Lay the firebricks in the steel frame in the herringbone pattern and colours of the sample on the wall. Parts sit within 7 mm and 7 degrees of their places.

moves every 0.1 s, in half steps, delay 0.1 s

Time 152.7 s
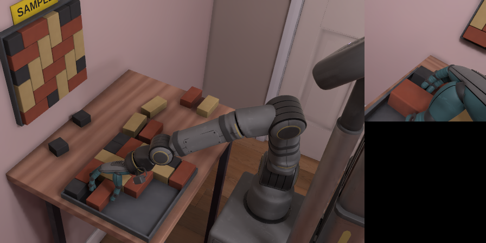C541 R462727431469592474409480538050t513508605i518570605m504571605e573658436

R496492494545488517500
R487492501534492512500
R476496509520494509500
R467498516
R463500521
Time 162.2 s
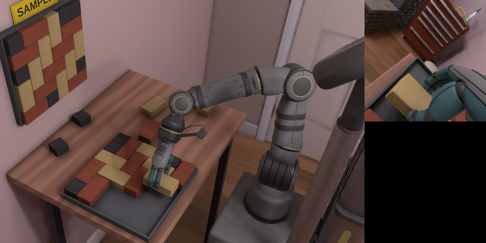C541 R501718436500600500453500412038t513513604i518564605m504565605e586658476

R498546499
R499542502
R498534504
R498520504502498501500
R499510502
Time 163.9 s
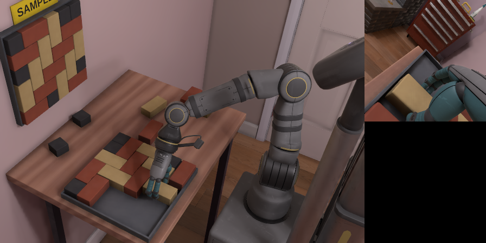C541 R500727436502600502454503411045t513510604i518567605m504568605e583658474

R501498498514500493500t500498500m500502500
R502496496527500488500
R502496496538502484500t500501500
R503494499541502481500
R507496509533502484500
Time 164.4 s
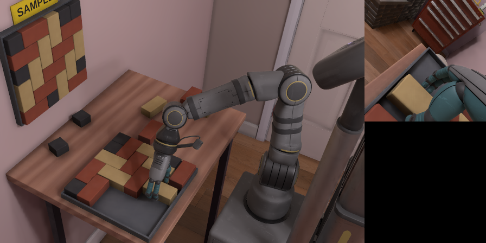C541 R501726436509598516454518413050t513508604i518570605m504570605e580656466

R512496523
R514498528
R512498527
R507500518
Ri499499500
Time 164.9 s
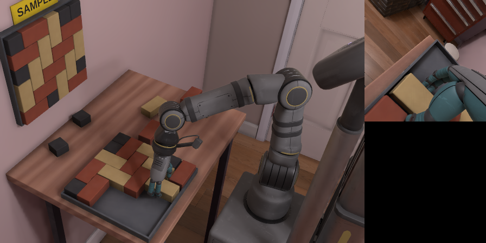C541 R503725440514595527455530416050t513508605i518571605m504571605e581656466

hold
hold
hold
R498478499m500499500e504500495
R500456500500502500500e507500503
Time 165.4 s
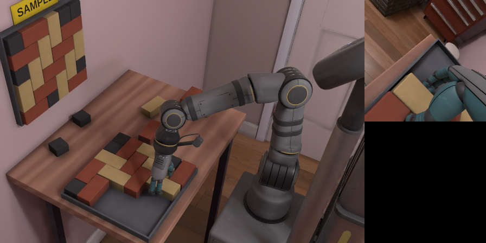C541 R503725441514595527455530416050t513508605i517571605m504571605e581656466

R508440523497512501500e525506528
R517440551495526502500e542512553
R528458582494538504500e561518566
R534476598493546506500e572524564
R539490606493550506500e580526552
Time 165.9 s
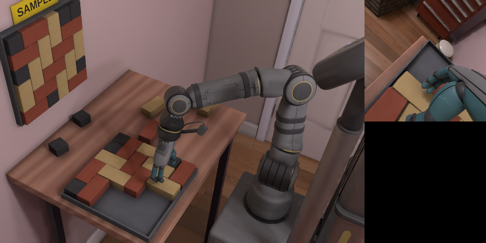C541 R506716448516596522444528422050t513508605i517570605m504570605e589658475

R539496611493552506500e581528539
R539498611492552508500e580528526
R539498611494552508500e577526514
R539498611494552508500e575524504
R539498611495552507500e568522495
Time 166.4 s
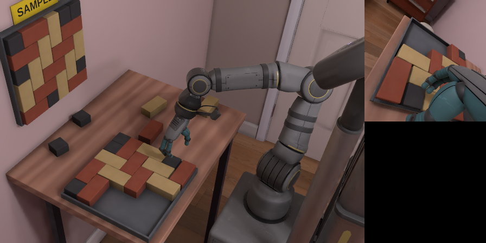C541 R514715469517598511419521445050t513508605i517570605m504570605e605664480

R540498609497552507500e562522488
R539500611496552509500e555518483
R540498609498552510500
R542500610498552510500
R542500610499552508500
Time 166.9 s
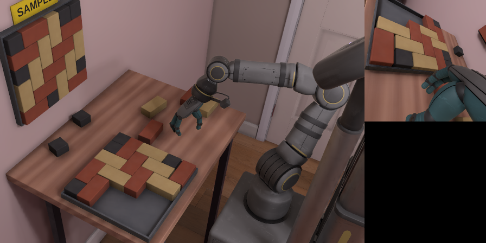C541 R521715490513599503404514477050t513508605i517570605m504570605e616667477

R540500609500552509500
R540500609500552509500
R540498609500552509500e513498471
R542498610502552510500e505494469
R540500609502552510500
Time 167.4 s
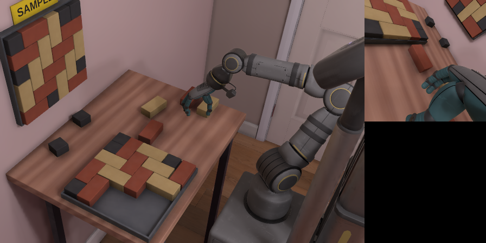C541 R529715511507600498401507511050t513508605i517570605m504570605e620668472

R540506609502552510500
R539512606505552509500
R535526591506546507500
R527538573504536506500
R517534547503522503500
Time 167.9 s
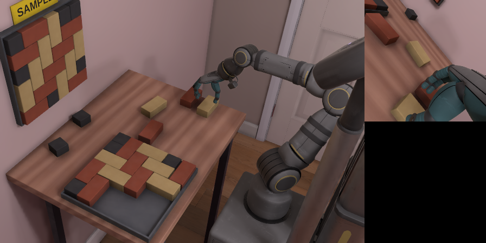C541 R537717531501600499410501544050t513508605i517570605m504570605e618666470

hold
R502508510
hold
hold
hold
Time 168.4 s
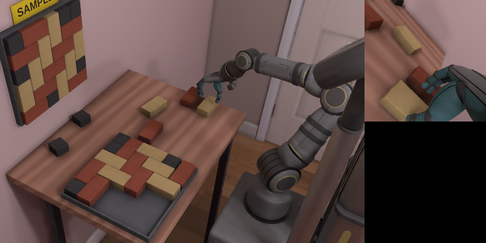C541 R538721535499600500413499550050t513508605i517570605m504570605e617666470

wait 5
R499514502
R499526502
R499536502
R500536500
R500528500
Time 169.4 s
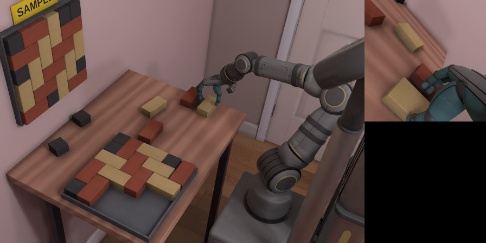C541 R538725536499600500413499550050t513508605i517570605m504570605e617666471

hold
hold
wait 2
R497502501t500503500i501497500m500497500
R497504501t500505500i501495500m500495500
Rm500495500
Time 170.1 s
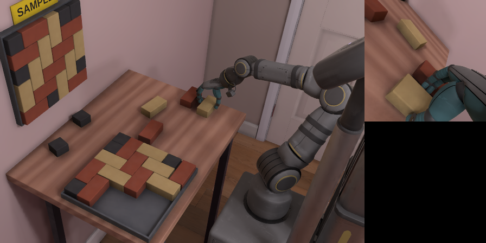C541 R538728535499600500413499550047t513509605i518569605m504569605e617666471

Rt500505500i500495500m500495500
Rt500499500i500495500m500498500
Rt500504500i500498500
Rt501514498i499492499m500496499
R500496500t502524495i499487497m500493498
R500478500t502525494i499485497m500492498
R498452499t502526494i500483497m500490498
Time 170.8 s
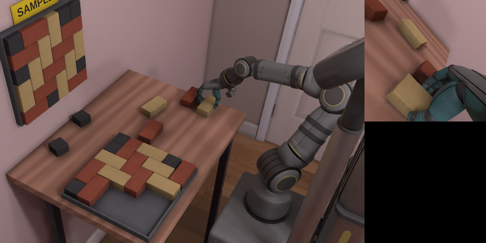C541 R538727535499600500413500550039t513513604i518564605m503565605e617666471

R494426493500496500500t502525494
R487412484500492500500i500483496
R472422455500480500500i499484496
R452444425500468500500e507502499
R436468400500458500500e507504505
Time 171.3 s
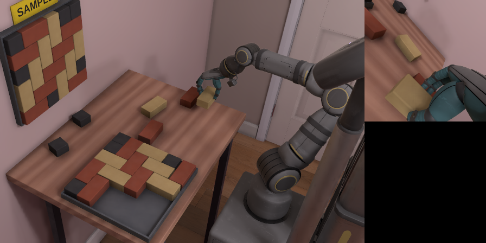C541 R535714530499600500410499543038t513513605i518564605m503564605e618666469

R429486388500452500500e503504514
R426494383500450500500e497506523
R427498381500450500500e490504528
R425500380500450500500e482502531
R425500380500448500500e472498534
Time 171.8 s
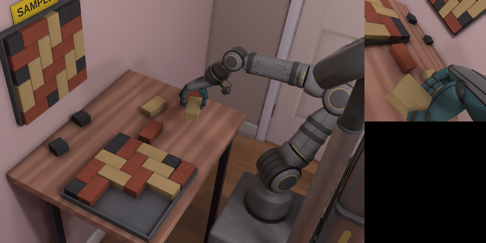C541 R521712507500600500401500511038t513513605i518564605m503564605e618667473

R425500380499448502500e463494536
R425498380497448501500
R425498380497450501500
R425498382500450500500
R425500382500450500500
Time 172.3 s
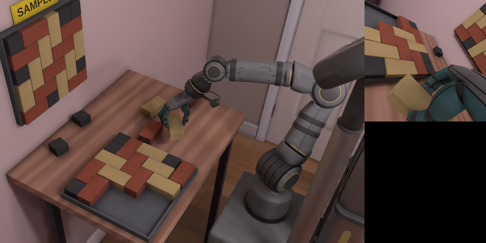C541 R506712484500600500403500477038t513513605i518564605m503564605e608665480

R425500380500448500500e415482515
R427500381499448502500e407480508
R427498381499450502500
R425498382499450502500
R425498382500450500500
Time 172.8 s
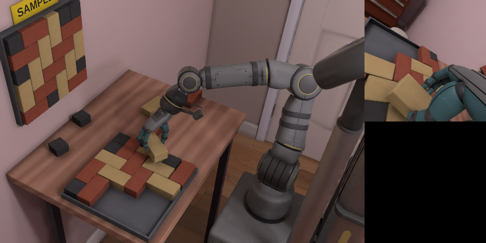C541 R492712461500600500417500445038t513513605i518564605m503564605e590661482

R425498382500450500500
R425496380499450502500
R425500380499450502500
R428506384499450502500
R438520401499458502500
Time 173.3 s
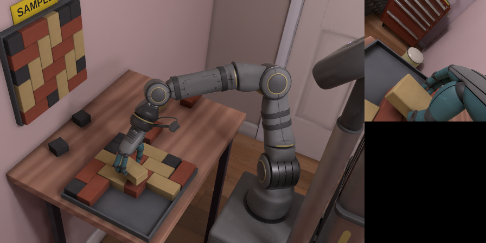C541 R477712437500600499440499420038t513513605i518564605m503564605e566663480

R451532422502466501500t501526493
R469530452
hold
R494506493499496502500
hold
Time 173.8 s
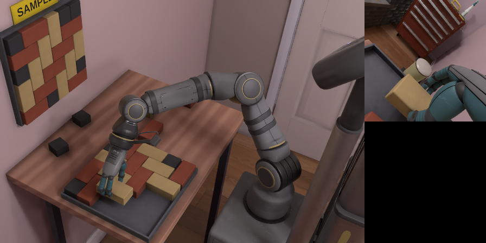C541 R470717427500600500453500412038t512513604i518564605m503564605e554668479

hold
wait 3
R502496501
R504496502
hold
hold
